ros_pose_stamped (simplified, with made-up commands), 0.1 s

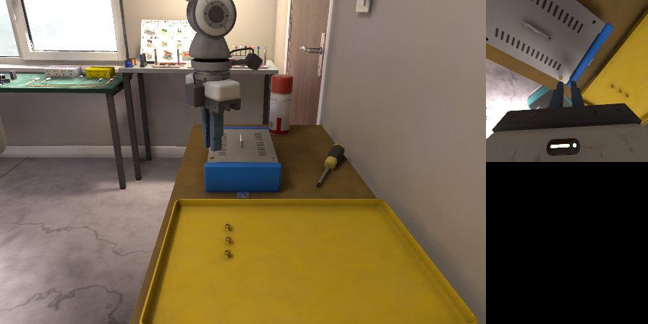R 508 335 98, -1 0 -100, 83 -56 0, 13. Camera 754 -218 332, -29 86 -41, 95 32 2
pose: {position: {x: 0.5080, y: 0.3348, z: 0.0978}, orientation: {x: -0.883, y: -0.469, z: 0.004, w: 0.000}}
gripper: {position: 0.0135}

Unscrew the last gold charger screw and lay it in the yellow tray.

pose: {position: {x: 0.5013, y: 0.3454, z: 0.0825}, orientation: {x: -0.912, y: -0.410, z: 0.004, w: 0.001}}
